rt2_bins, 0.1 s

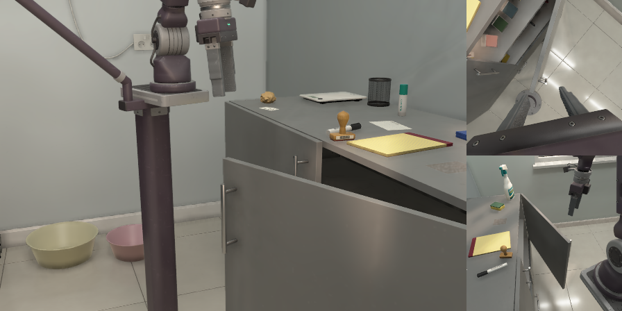R 463 -83 1029, 8 6 -100, 56 -83 -1, 64. Camera 1317 -717 1168, -77 59 -26, 61 79 -1

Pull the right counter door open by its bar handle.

0 127 122 114 132 125 151 132
